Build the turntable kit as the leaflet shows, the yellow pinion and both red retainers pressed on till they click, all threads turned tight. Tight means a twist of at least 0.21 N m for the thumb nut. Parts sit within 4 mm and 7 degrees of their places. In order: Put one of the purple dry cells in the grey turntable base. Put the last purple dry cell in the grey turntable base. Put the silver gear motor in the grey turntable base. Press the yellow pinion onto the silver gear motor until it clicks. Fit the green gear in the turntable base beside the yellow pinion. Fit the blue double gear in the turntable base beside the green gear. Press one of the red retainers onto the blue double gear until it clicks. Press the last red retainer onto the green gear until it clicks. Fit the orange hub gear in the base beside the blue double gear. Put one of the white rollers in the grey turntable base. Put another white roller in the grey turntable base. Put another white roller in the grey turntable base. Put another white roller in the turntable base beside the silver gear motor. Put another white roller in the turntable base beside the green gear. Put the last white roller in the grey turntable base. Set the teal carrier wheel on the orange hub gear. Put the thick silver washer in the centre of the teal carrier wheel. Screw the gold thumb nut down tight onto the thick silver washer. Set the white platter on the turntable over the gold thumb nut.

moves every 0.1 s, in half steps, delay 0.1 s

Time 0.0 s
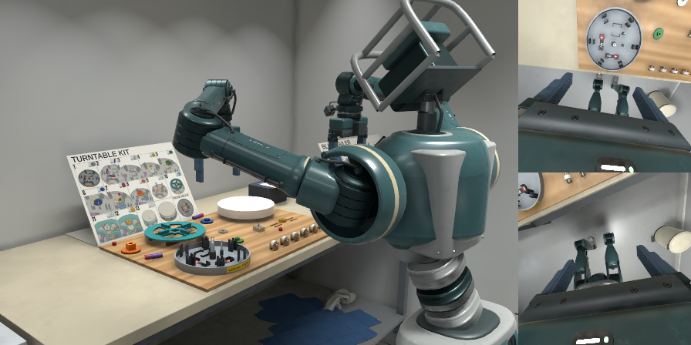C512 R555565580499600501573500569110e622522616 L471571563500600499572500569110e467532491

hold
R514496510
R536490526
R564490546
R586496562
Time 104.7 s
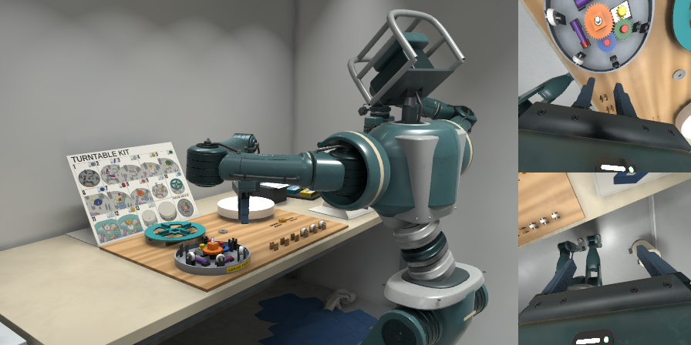C512 R596571662500600500573500568110e667543670 L491608594499600499488501599035e467553527

L595510576501550497500
L595514578500550500500
L595518576500550500500e532500614
L592526575502550499500
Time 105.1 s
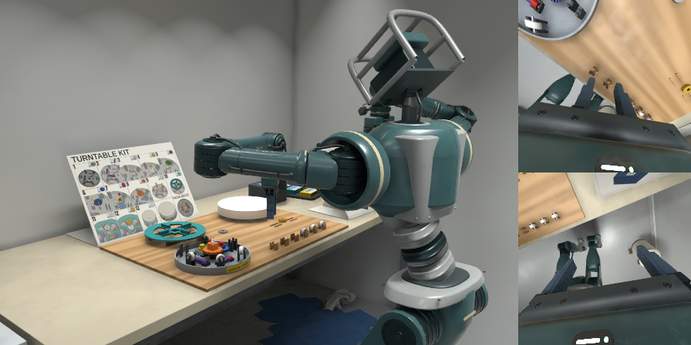C512 R596571662500600500574500568110e667543670 L511610611500600499526501597035e472554552

L590536573502548499500
L584544569502546499500
L564548553502536499500
L540546533500526500500
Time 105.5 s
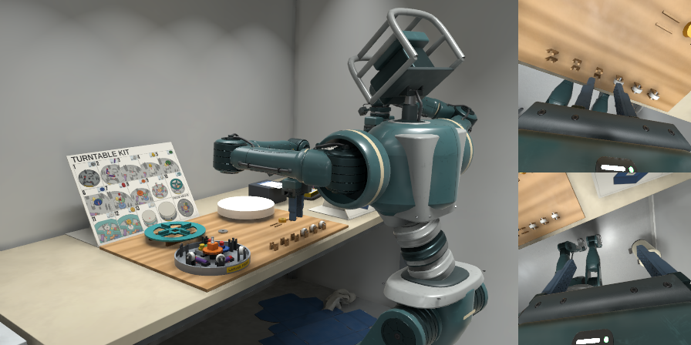C512 R596572662500600500574500568110e667543670 L528617625500600499554501584035e480557569

L518528515
L504510505502504499500
hold
hold
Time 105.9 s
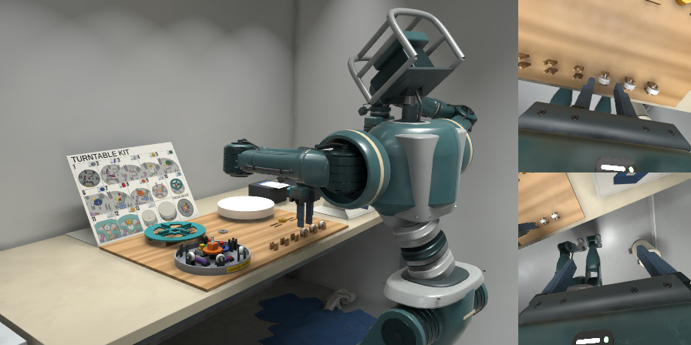C512 R596572662500600500573500568110e667543670 L533623630500600499564501577035e484560575

hold
hold
L500510500
L500522500
L502528499
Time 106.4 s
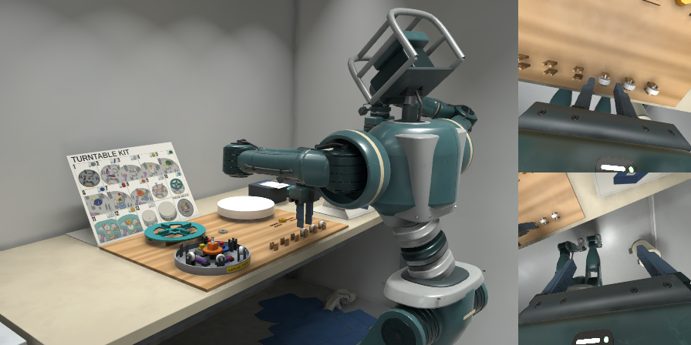C512 R596572662500600500574500568110e667543670 L533624630500600500564501577035e484561574

L500524500
L500518500
L500512500
L500506500
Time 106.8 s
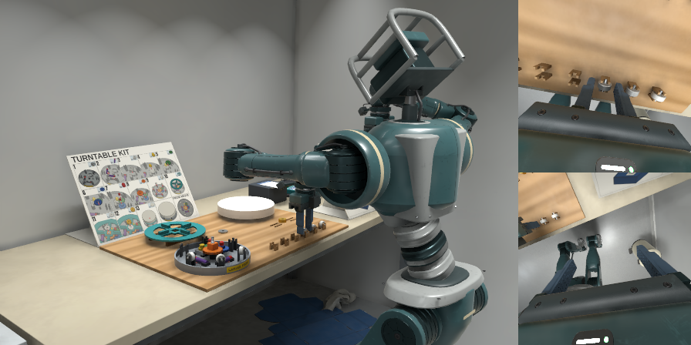C512 R596572662500600500574500568110e667543670 L533629630500600499564501577035e484564574

hold
L500500500500500500465
hold
hold
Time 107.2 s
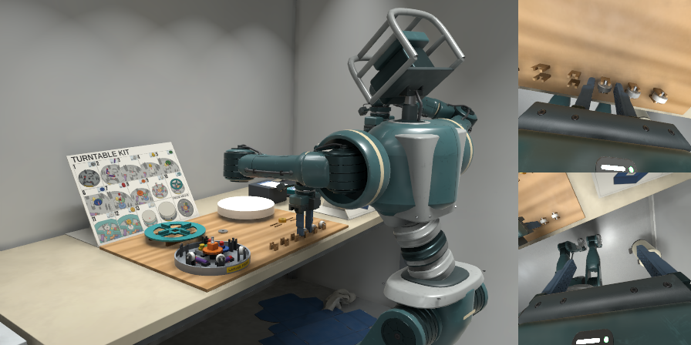C512 R596572662500600500574500568110e667543670 L533630630500600499564501577027e484564574

hold
hold
hold
L499474498
L492450494500498500500
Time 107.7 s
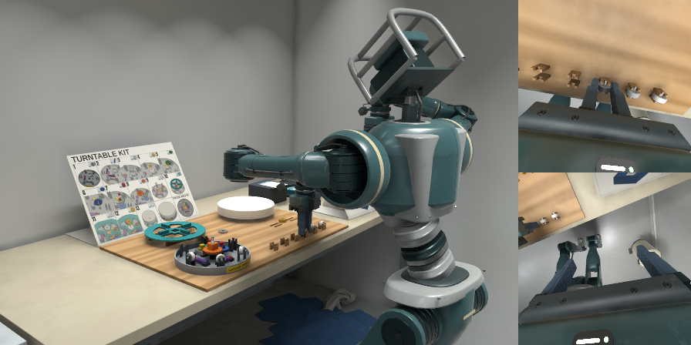C512 R596572662500600500574500568110e667543670 L533629630500600499564501577022e484563574

L460442480500492500500
L426450461500486500500
L400462447498482501500
L390474442498482501500
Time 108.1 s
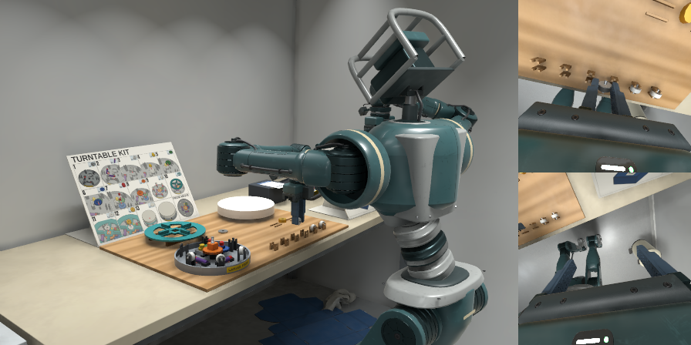C512 R596572662500600500574500568110e667543670 L525619625500600500560500580022e479558567

L387482440500482500500
L387488439500480500500
L387492439498480501500
L387496440498482501500e484494408
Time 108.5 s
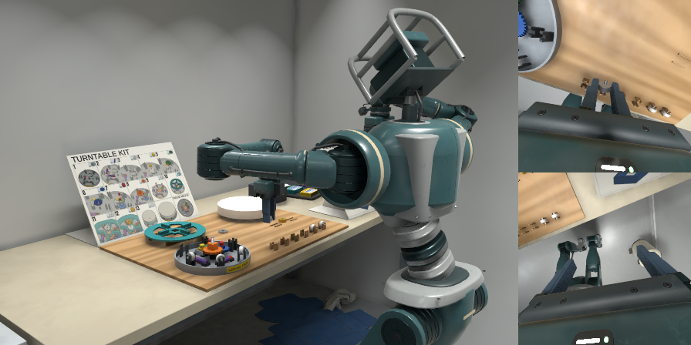C512 R596572662500600500574500568110e667543670 L501614612500600500548500588022e469556544

L386498441500482500500e491494408
L386500441500480500500e496500419
L387504439498480501500e501502426
L387506440499482503500
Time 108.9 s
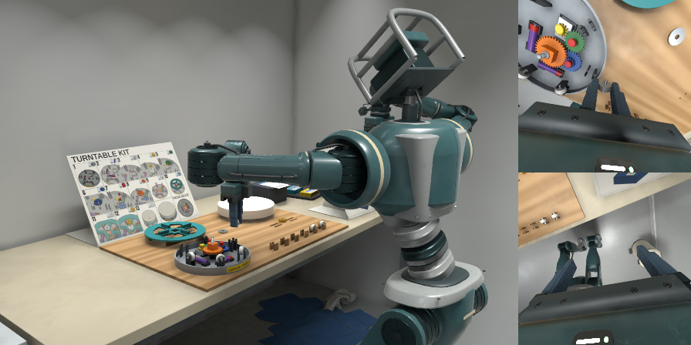C512 R596571662500600500574500568110e667543670 L474614597501600499533500594022e467556521

L387510440501482502500
L391514444500482500500
L411520454500486500500
L436520466499490503500
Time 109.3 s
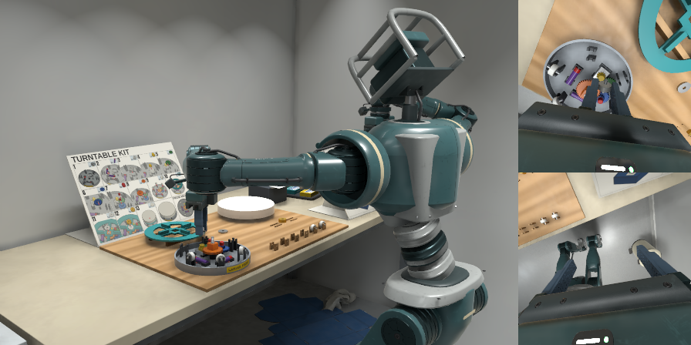C512 R596572662500600500574500568110e667543670 L451616584501600500520500598022e469557511

L466514482499494503500
hold
hold
hold
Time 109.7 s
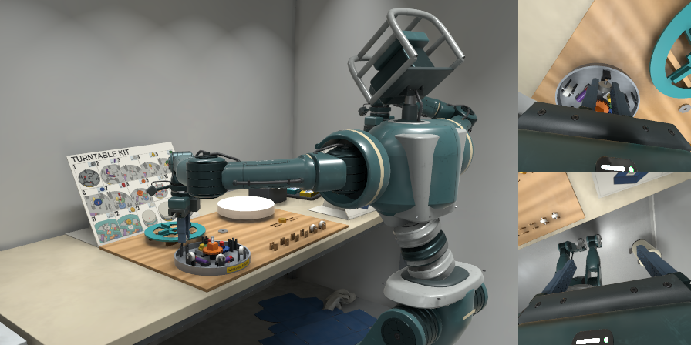C512 R596572662500600500574500568110e667543670 L445619580500600499517501599022e469558510

L501502502
L499508503
L499512503
L501514502
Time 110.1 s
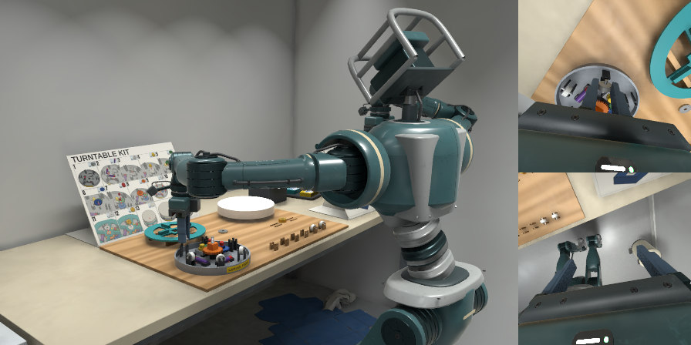C512 R596572662500600500574500568110e667543670 L445620581500600499517501599022e469558511

hold
hold
hold
L500510500
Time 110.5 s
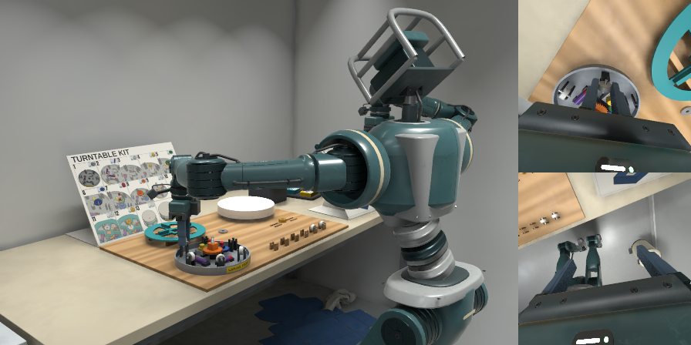C512 R596572662500600500574500568110e667543670 L445621581500600499517501599022e469559511

L500518500
L500518500
L500510500
hold
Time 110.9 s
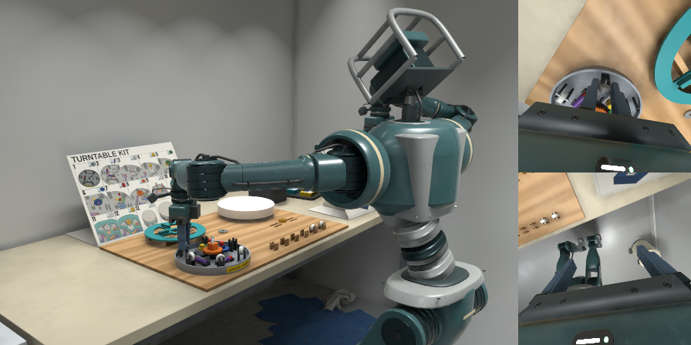C512 R596572662500600500573500568110e667543670 L445624581500600499517501599022e469560511

L500502500500500500510
L500500500500500500507
hold
hold
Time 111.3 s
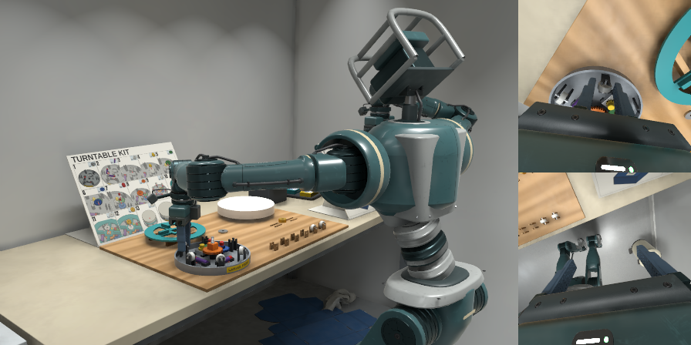C512 R596572662500600500574500568110e667543670 L445625581500600499517501599029e469560511

L500496500
L500474500
L505452503
L526448515500504500500
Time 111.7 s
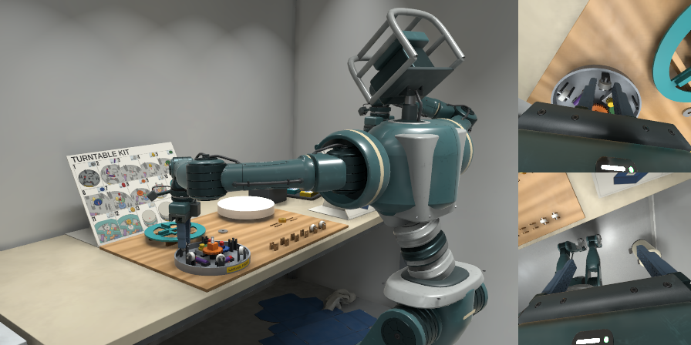C512 R596572662500600500574500568110e667543670 L445619581500600499517501599029e469558511

L552460531500508500506e499482517
L584476550500514500500e496484531
L605490562499516498500e494492544
L613496566499518498500e494498559
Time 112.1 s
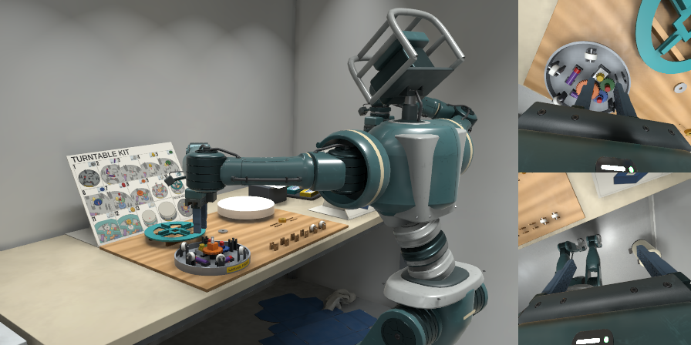C512 R596572662500600500574500568110e667543670 L461614591500600499526501597035e468556517

L615498567500518500500e497494573
L614502565500518500500
L613500566500516500500
L613502568502516499500
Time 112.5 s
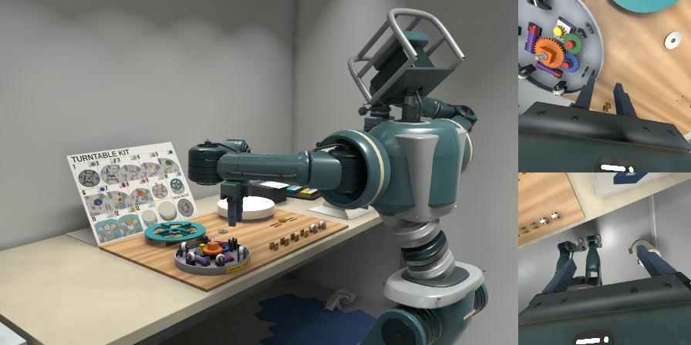C512 R596572662500600500574500568110e667543670 L483613604500600499537501593035e467555529

L615504567502518499500
L614508565499518498500
L613510566499518498500
L613512566502518499500e547500604
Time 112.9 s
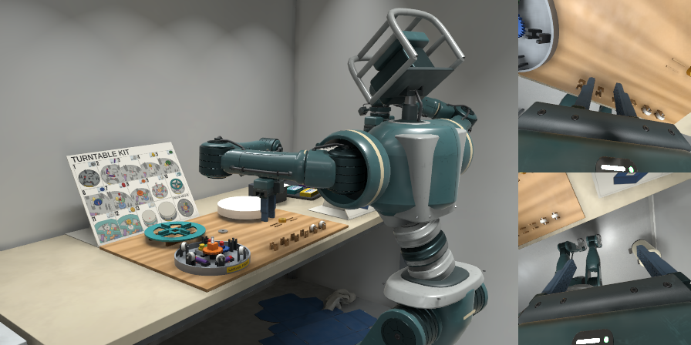C512 R596572662500600500574500568110e667543670 L510615621500600499550501587035e473556556

L613514566502518499500
L610518565500516500500
L606524564500516500500
L587528551502514499500
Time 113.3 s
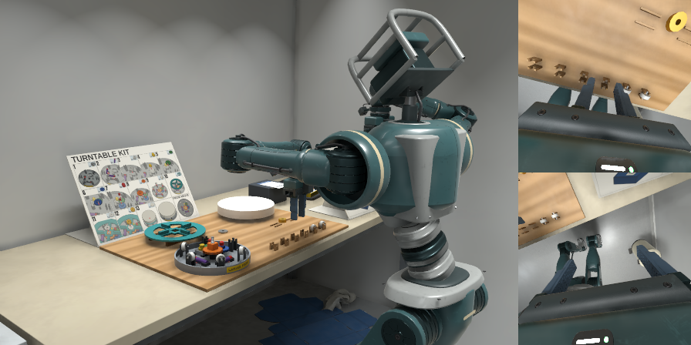C512 R596572662500600500574500568110e667543670 L533619635499600499560502580035e487558578

L563530536502510499500
L532520519
hold
hold
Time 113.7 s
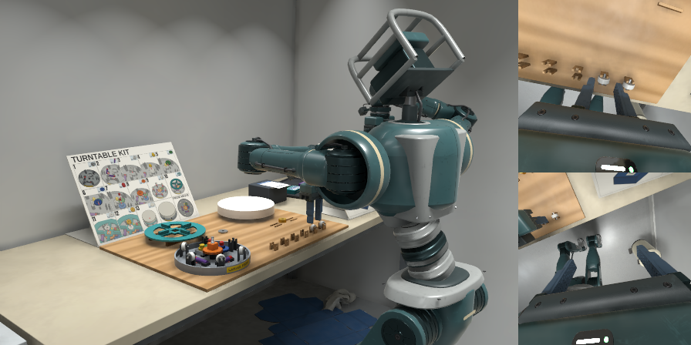C512 R596572662500600500573500568110e667543670 L542623640499600499564501577035e493560584

hold
hold
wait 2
L497500499
hold
